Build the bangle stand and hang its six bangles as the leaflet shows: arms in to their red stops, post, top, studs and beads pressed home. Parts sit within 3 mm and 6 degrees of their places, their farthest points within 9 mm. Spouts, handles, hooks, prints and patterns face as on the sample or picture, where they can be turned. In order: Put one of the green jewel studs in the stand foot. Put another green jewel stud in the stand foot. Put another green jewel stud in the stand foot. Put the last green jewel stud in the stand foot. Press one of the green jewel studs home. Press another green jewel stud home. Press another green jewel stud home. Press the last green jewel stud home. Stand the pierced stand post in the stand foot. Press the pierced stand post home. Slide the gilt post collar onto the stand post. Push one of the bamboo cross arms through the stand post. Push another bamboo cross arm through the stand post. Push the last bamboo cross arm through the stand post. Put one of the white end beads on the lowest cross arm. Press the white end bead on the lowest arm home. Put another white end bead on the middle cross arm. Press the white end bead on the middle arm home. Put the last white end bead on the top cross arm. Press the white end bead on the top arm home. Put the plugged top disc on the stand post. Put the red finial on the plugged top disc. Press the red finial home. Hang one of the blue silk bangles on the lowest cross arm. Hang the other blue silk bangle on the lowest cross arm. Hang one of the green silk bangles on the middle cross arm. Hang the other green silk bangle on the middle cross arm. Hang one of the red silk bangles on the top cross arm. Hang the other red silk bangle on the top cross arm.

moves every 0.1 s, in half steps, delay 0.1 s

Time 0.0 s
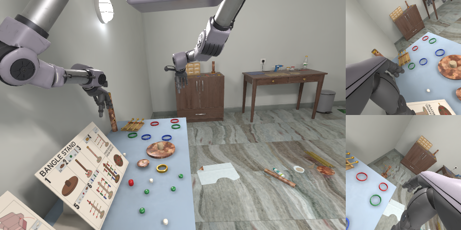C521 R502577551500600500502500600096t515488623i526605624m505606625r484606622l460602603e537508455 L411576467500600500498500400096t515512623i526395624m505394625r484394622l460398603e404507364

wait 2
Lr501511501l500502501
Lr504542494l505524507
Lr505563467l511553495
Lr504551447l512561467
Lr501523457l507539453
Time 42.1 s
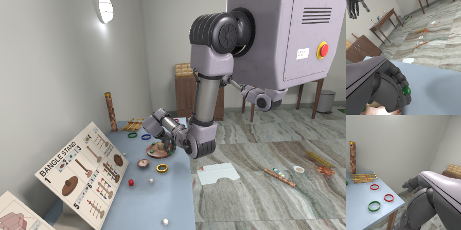C521 R546595567452588500452474584096t515488623i526605624m505606625r484606622l460602603e609580474 L484642479500600499436499423014t515468624i522439625m505441625r488458556l472461552e513585402

L483488553500516500500
L490492533500510500500
L495496515
hold
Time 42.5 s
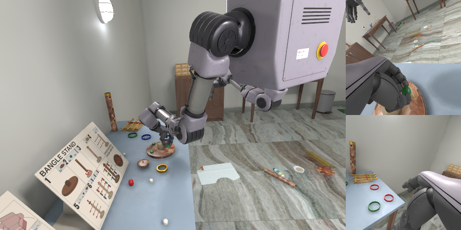C521 R546595567452588500452474584096t515488623i526605624m505606625r484606622l460602603e609580474 L480640489500600499428499430014t515468624i522438625m505441625r488457556l472460551e509581413

hold
hold
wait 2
L500502500
L498502501
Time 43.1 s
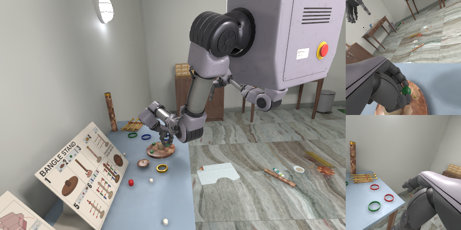C521 R546595567452588500452474584096t515488623i526605624m505606625r484606622l460602603e609580474 L480640489500600499428499430014t515468624i522438625m505441625r488457556l472460551e509581413

hold
hold
hold
L502508499
L502514499
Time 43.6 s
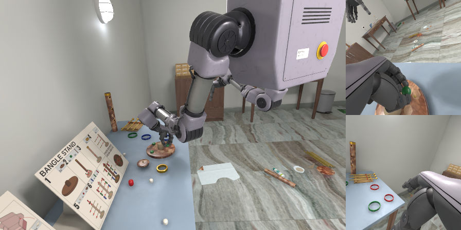C521 R546595567452588500452474584096t515488623i526605624m505606625r484606622l460602603e609580474 L480640489500600499428499430014t515468624i522438625m505441625r488457556l472460551e509581413

L502524499
L500530500
L500530500
L500524500
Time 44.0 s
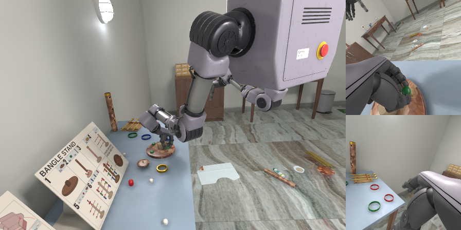C521 R546595567452588500452474584096t515488623i526605624m505606625r484606622l460602603e609580474 L480646489500600499428499430014t515468624i522438625m505441625r488457556l472460551e508581414

L500518500
L500514500
L500510500
L500508500
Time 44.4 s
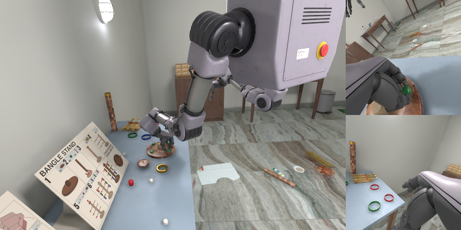C521 R546595567452588500452474584096t515488623i526605624m505606625r484606622l460602603e609580474 L480650489500600499428499430014t515468624i522438625m505441625r488457556l472460551e508580415

hold
hold
Lt502485495i499508497m500507497
Lt501495499i500503499m500502499
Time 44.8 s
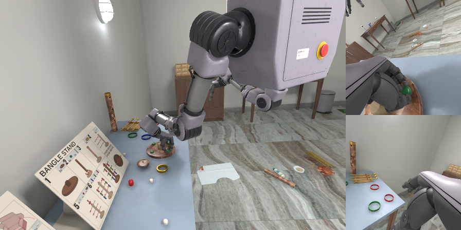C521 R546595567452588500452474584096t515488623i526605624m505606625r484606622l460602603e609580474 L480650489500600499428499430014t515468624i522438625m505441625r488457556l472460551e508580415

Lt500501500i500499500m500499500
hold
Li500499500m500499500
Lt500501500i500499500m500499500
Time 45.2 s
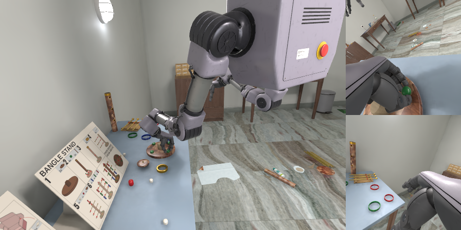C521 R546595567452588500452474584096t515488623i526605624m505606625r484606622l460602603e609580474 L480650489500600499428499430017t515470624i522437625m505440625r488457556l472460551e508580415

Lt500503500i500497500m500497500
Li500497500m500497500
Li500498500
Lm500498500r500501502l500501501
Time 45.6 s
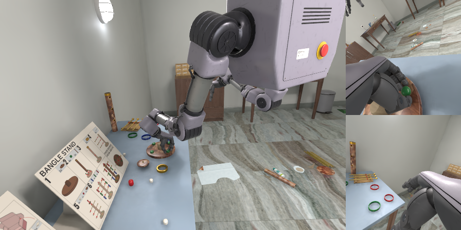C521 R546595567452588500452474584096t515488623i526605624m505606625r484606622l460602603e609580474 L480651489500600499428499430023t515473624i522434625m505437625r488457556l472460551e508580415

L500498500i500499500m500498500
L500494500t500502500i500498500m500495500r500501505l500501504
L500488500t500499500i500501500m500502500r500502509l501502508
L500480500500496500500t500496500i500504500m500505500
L500476500500492500500m500505500
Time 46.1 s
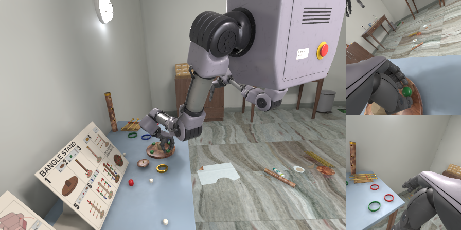C521 R546595567452588500452474584096t515488623i526605624m505606625r484606622l460602603e609580474 L480649489500600499429499430024t515473624i522434625m505435625r489460563l473462557e508581414

L502476499500484500500t500496500i500504500m500505500
L502480499500476500500t500497500i500504500m500505500
L500484500500470500500t500497500i500504500m500505500
L499488498501468502500t500497500i500504500m500505500
